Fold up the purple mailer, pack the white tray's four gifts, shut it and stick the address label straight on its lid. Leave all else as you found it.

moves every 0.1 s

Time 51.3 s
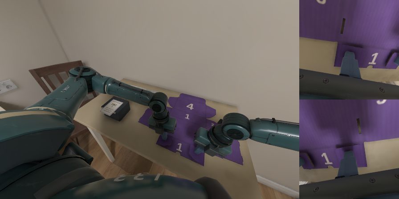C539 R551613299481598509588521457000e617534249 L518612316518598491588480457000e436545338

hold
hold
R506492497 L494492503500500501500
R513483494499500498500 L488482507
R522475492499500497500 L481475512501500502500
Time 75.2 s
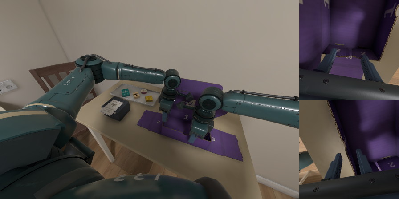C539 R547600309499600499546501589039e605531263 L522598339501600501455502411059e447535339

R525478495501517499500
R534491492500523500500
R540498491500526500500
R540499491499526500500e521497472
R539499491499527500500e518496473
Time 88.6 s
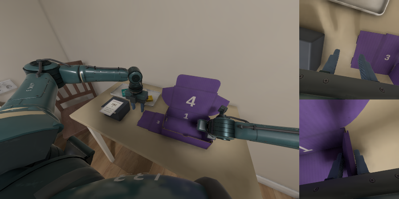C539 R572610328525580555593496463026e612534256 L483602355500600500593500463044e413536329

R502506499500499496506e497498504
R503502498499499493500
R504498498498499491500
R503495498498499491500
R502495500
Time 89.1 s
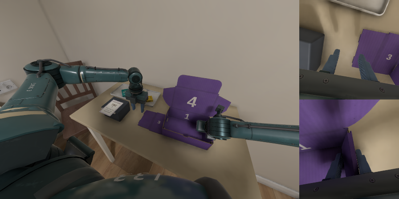C539 R573610327533579552592485465032e609532258 L483603355500600500593500463044e413536329

R500497500501500497500
R500500500501500499500
hold
R500500500500500499490
R501499500499500496490
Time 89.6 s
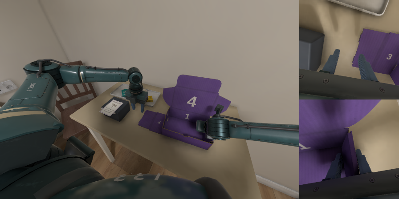C539 R574609327535578553592483465028e608531259 L483602355500600500593500463044e413536329

R502499499497500493490
R503500499497500491490
R503500499497500491490
R503500500498500493490
R503502500498501495490
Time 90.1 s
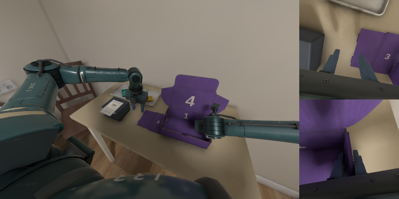C539 R574608327541576550590473467019e606530261 L483602355500600500593500463044e413537329

R503503500499501496490
hold
hold
R503506499499502497506
R503509499500502499500
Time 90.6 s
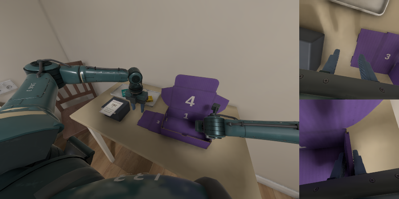C539 R574609327540576551591474467019e606531261 L483602355500600500593500463044e413536329

R503510500501502501500e499504501
R502509500501501502506
R502510500
R502512500
R502514500
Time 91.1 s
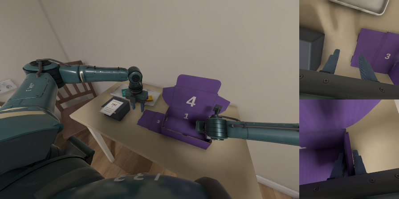C539 R574609327538577552591478466019e607531260 L483601355500600501593500463044e413536330

R502516500
R502517500
hold
hold
R502517500499500499507
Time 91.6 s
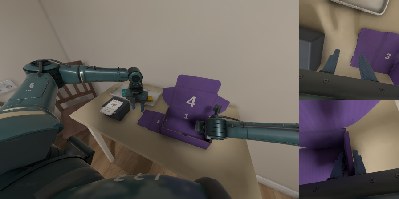C539 R574610327537577552591479466019e608531261 L483602355500600501593500463044e414536330

R502519500
R502520500
R502521500 L501501502
R502521500500500498507
hold
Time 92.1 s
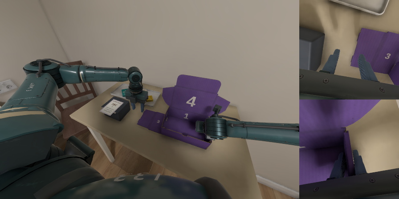C539 R574610327537578551592479466020e608532261 L483602355500600501593500463044e414536330

R502521501501500498500
hold
hold
R502518501501501498510 L505497499500506500540
R502516501501501499508 L510493495500513500540
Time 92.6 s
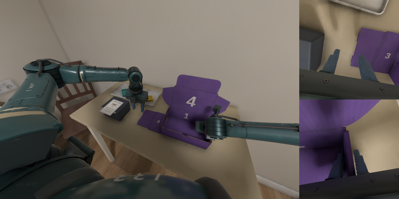C539 R574611327537578550592478466028e608532261 L484601354500600501592500460048e414536330

R502512501 L514489492500520500540
R502509501503501498500 L517487490499525500533
R502506501503502498500 L518485489499527500500
R501503501 L518485488500527500500
R501501501503501499500 L519488489500526500500
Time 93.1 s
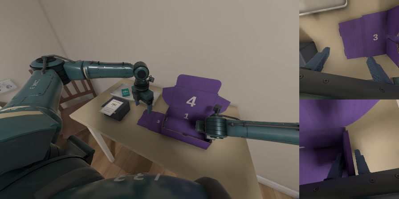C539 R574610326537579549591479465028e607531260 L492593348500600500566500425090e419534332

R500499501503501500500 L520490490500526500500e517492507
R500499501503501500500 L521493491500526500500
R500499501 L522495491500527500500
R500499500 L523498492500527500500
R500499500501500501500 L524499492500526500500
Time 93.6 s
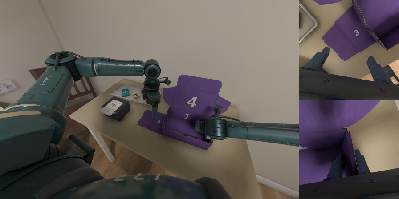C539 R574610326537578551591480464028e608532260 L503590343500600500522500402090e429532336

R500499501 L525501493500526499500
R500499501 L525503494500526499500
L525504494500527499500e526500505
R499499500 L525504494500526500500e525498504
R500499500501500501500 L519510495500520500500
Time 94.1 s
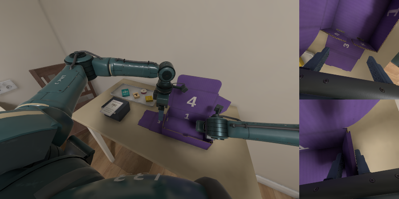C539 R574609326537578551591481463028e608532259 L517591340500600500473500404090e442532338

R500499500 L512517497500513500500
R500499500 L506517499500506499500
R499499500 L502513499
L500507500
hold
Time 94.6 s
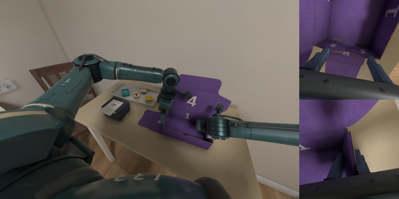C539 R574608326536578552591483463028e609531259 L520597339501600501462501408090e445535339

hold
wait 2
L499505500
R501501500e500497500
Re500497500
hold
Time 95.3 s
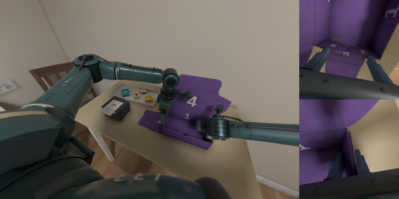C539 R574609326536577552591483463028e608531259 L520597339501600501462501408090e445535339

hold
L499506500499500501472
L499508500
L499508500
L499508500
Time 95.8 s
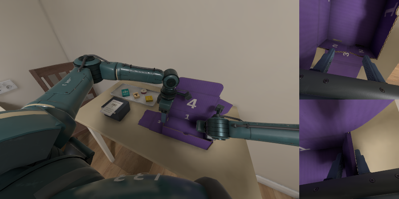C539 R574609326536577552591482463028e608531259 L520598339501600500461500408064e445535339

hold
hold
hold
R502500500498501497490 L498507500
R504500499497501493490
R505500499496501491472
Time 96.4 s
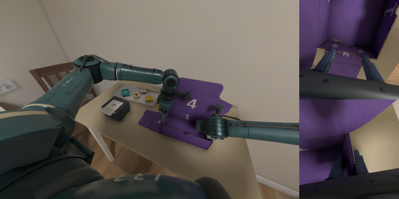C539 R575609326540577550590477463020e607531260 L520598339501600500461500408063e445536339

R502501500496501492500
R502503500497501493500
hold
L499507500
hold
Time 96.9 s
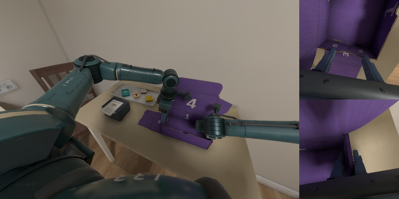C539 R575608326543576549589473464019e606530262 L520598339501600500461500408063e445536339

R502506500498502497500
R502508500499502498500
R501510500499501499500
R501511500499501500500
R501511500499502500500
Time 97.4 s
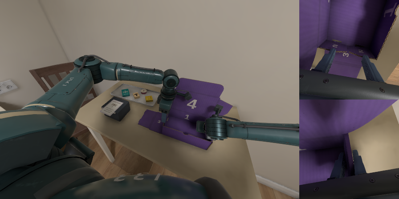C539 R575609326539577551590478463018e608531260 L521598339501600500462501408063e446536340

R501513500499502500500
hold
R502513500498501497500
Re492503508
hold
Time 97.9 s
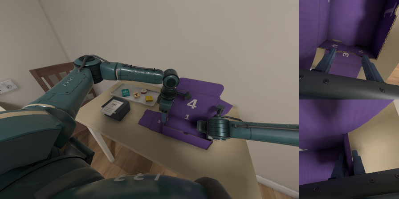C538 R575609327537577552591481463017e609531259 L521597339501600500462501408062e446535340

hold
R502514500498502496506
R502515499
R502517499497501496506
R502518499497501496500
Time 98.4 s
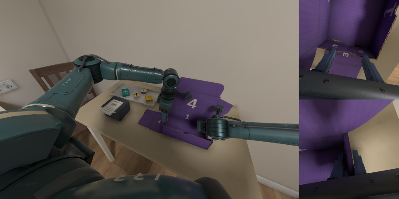C539 R576609327539577551590479463019e608531260 L521597339501600500462501408062e446536340

R502519499497501496506
R502519499
R502519499498501497506
hold
L498507501500500501500
hold
R502519499499502498508
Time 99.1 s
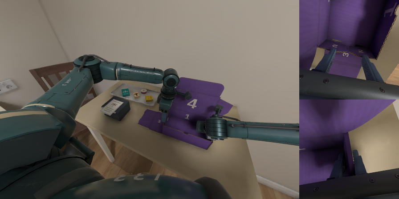C538 R576610326539577550590478463020e608531261 L521597339501600500462501408062e446536340

R502520499
R502522500
R502523500
R502525500
hold
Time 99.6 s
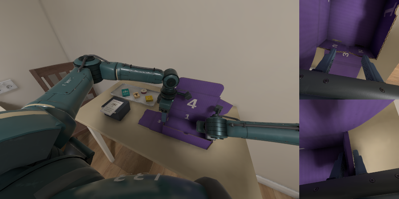C538 R576610327539578549590478463021e608531261 L521597339501600500462501408061e446536340

hold
hold
R503520500500501495511
R504515500499501493500
R504511500499501491500
R505507500500502491500
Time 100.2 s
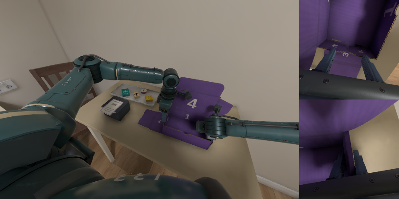C539 R576610326541578548590475465022e607531261 L521597339501600500462500408061e445535340

R505508500500502492500
R504510500
R503511500
R503512500501501496500
R503513500
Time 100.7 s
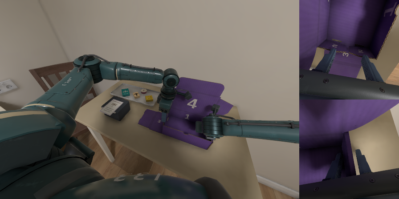C539 R577610326545576546588469465032e605531263 L521597339501600500462500408061e446535340

R502513500
hold
hold
R500504501504502503500e500500500
R498497502505502507500e506497494
R498496502506501506500
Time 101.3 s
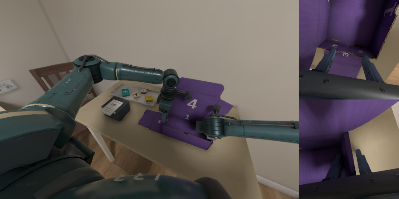C539 R576610325542578547589474463032e606530261 L520598339501600500462500408062e445536339

R499499502505500504500
R500505501
R500508501501500501500
R501508500500501500500
R502507500499501498500
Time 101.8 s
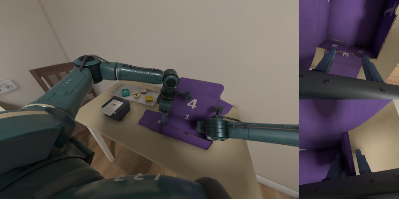C539 R575610326538577551590480462031e608532260 L520598339501600500462500408062e445536339

R502507500499500497500
R502506500499500496500
R502506500499500496500
R502507500499500496500
R503507500499500496500
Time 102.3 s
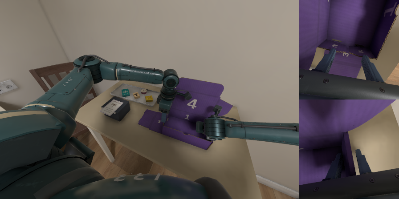C539 R576610326542576549589475463031e606531261 L520598339501600500462500408062e445536340

R503507500499501496500
R503507500499501496500
R503507500499500496500
R503507500499500495500
R503507499499501495500
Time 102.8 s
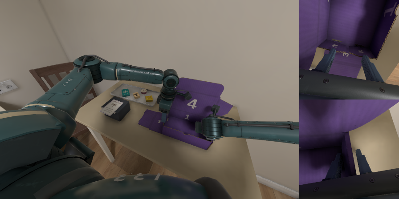C539 R576610326546575547588469464032e605531263 L521598339501600500462500408062e446536339

R503509499
R504511499
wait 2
R503513499
R503515499
R503518500
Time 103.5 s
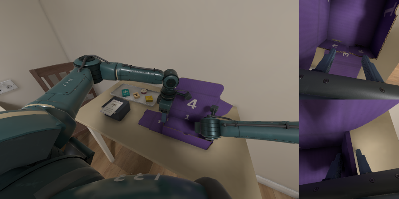C539 R576610326547575546588467464032e604531264 L521598339501600500462501408062e446536340

R503519500
R504519500
hold
R504518500
Re494507506
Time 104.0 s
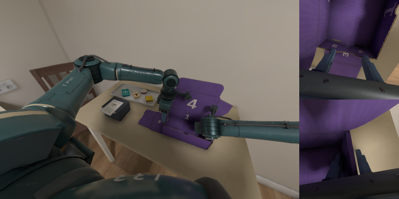C538 R576611326546576546588468465032e605532264 L521598339501600500462501408062e446536340

hold
hold
R502512501502501499492
R501507501503501500500
R502506501
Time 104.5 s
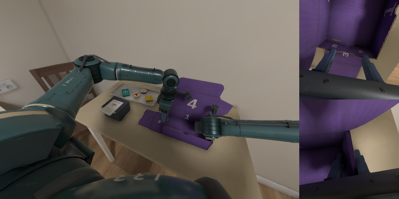C539 R576611325545577545588470464027e604531263 L521598339501600500462500408062e446536339

R502506501503501498492
hold
R502507501502500498492
hold
hold
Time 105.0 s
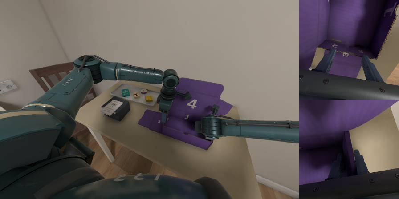C539 R576611326544577546588471463025e605531263 L520598339501600500462500408062e445536339

R503500501501499496510 L499507501500500501504
R504495500501499495505
R503494500 L498507500
R502497501 L498508499
hold
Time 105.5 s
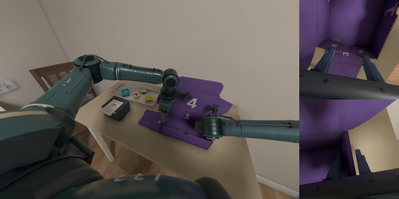C539 R576609325547575547587468463030e605530263 L520598339501600500461501408065e445535339

hold
R502503501
R502505501
R502508501
R502510500
R502512500 L498508499
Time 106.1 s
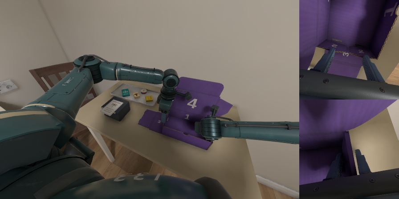C539 R576610326547575547587468463030e604531263 L521598339501600500462501408066e446536339

R502512500
R502512500
hold
hold
hold
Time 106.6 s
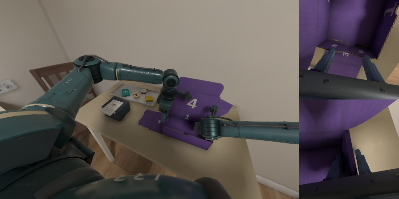C539 R576611325547575546588468464030e604532264 L521598339501600500462501408065e446536340

hold
hold
hold
R502509501501500499496 L498508499500499501480
R500505502503500504500
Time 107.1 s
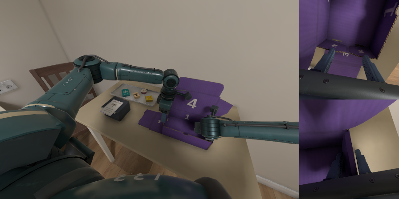C539 R576611325547576546588468464030e604532264 L520598339501600500462501408061e446536340

R498501503506500508500e511500490 L498506500
R499500502506500508500 L499498503
R499500502504500505500 L498490504501498500500
R499501501503500505500 L491483503501490500500
R498501501503499506500 L481483504501480500500
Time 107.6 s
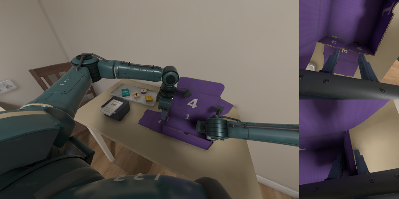C539 R575610326537578550590482461026e608532259 L518594339500600500467500405045e443534339

R498501501503499506500 L476490505501474500500
R498501501503500506500 L474496505500473501500e475495495
R498502501503500506500 L475500506500472501500e476495494
R499502501503500506500e505503494 L476502508500472500500
R499503501502500504500 L477505510499472500500
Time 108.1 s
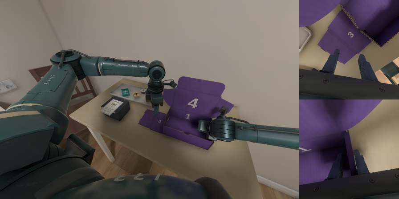C539 R574610326528579554592494461026e612533255 L505591342500600501517501401045e430531336

R500504500502500502500 L478506512499472500500
L479509512500472501500
R500505500 L480510513500472501500
R501506500 L481512514500473501500
R501506500 L482512515500473500500
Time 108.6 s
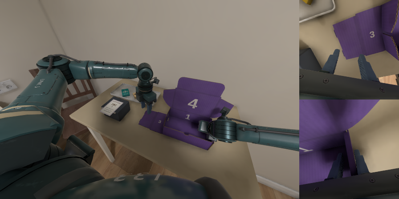C539 R574611327526579555592496461026e612534255 L494596348500600500563500423045e421534333

R501507500 L482513516500472500500
R501507500 L482512515500473500500
R501508500 L485511513500477501500
L488508510500482501500
L494505506500490500500
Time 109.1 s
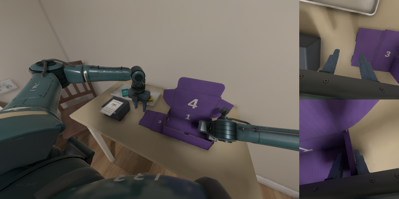C539 R574611327526579555592497461026e613534255 L485601355500600500591500458045e416537331

hold
hold
hold
L501509500500500500460
L502518500500500500460
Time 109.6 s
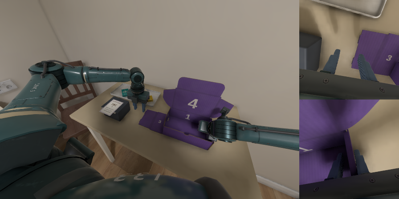C539 R574611327526580555592497461026e612534255 L485604356500600500592500461038e415538330

L503525499500500500460e506505504
L503526499500500500466
L503520499
L503513499
L504506499
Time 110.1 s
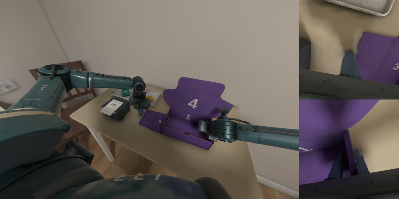C539 R574611327526580555592496461026e613534255 L487614355500600501592500461000e418541332

L505502499
L506502498
L507501498
L506497498
L504492499
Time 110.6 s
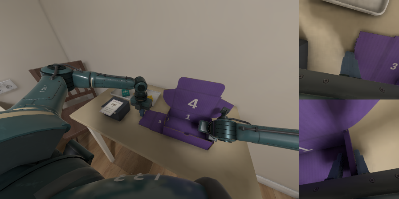C539 R574611326526580555592496461026e613534255 L488613355499600501592501461000e420541332

L505486499498500497500
L507482498497500493500
L509480497495500488500
L512482495494500485500
L516486494493500484500
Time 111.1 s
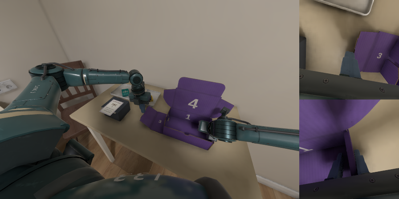C539 R574611326526580555592496461026e613534255 L492604354516598494591483462000e415540330

L519491492494500485500
L521498491494500486500
L520505491495501489500
L512505495497500493500
hold
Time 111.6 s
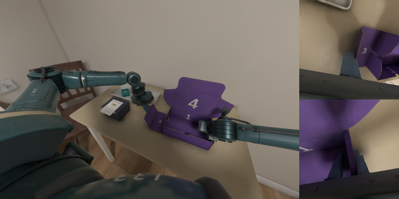C539 R574611326526580555592497461026e613534255 L499604350534593486586463464000e412542329

L502501500
hold
L502499500500500500540e501495501
L504489499499500499540
L508479498498500497540
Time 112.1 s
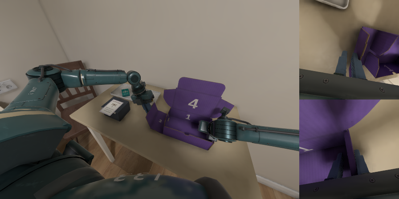C539 R574611326526580555592497461026e613534255 L500601350535592485585462464016e412541329

L514478495498500496533
L520483493499500497500
L525488491
L526492490
L527496490
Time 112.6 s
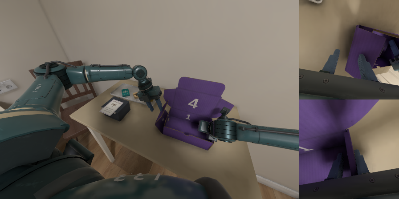C539 R574611327526580555592497461026e613534255 L511593345539591484584458464044e417539332

L527500490
L526504490
L525508490500500502500e524498510
L522511492503500508500
L517513494507500513500
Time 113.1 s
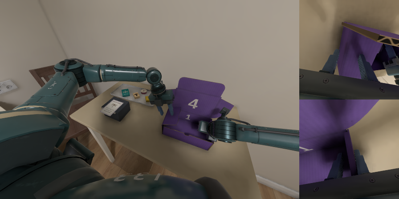C539 R574611327526579555592497461026e613534255 L524596340533594487586465463045e430538337

L511514500513499511500
L506515506519498507500
L503514510522498504500
L503513510523498503500
L503512510524498503500
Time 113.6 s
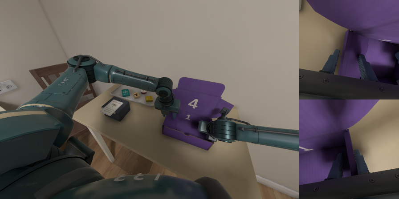C539 R574611327526579555592497461026e612534255 L527602343523595523590488458045e441535339

L503512510523498503500e521498502
L503512510523498503500
L502511510523498505500
L500510508521499509500
L498509507517500513500
